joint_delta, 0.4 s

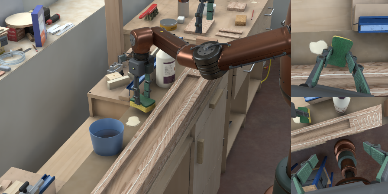R joints 99 41 -80 86 -76 89 -115, 510 -13 1258, 0 0 -100, 0 -100 0, 138. L joints 63 29 -58 61 67 -87 23, 706 183 991, 0 0 -100, -30 -95 0, 48. Torso joints 585. Camera 1 1770 2021, 34 -79 -51, -92 -39 -2

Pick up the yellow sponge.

L500558484513536513124499
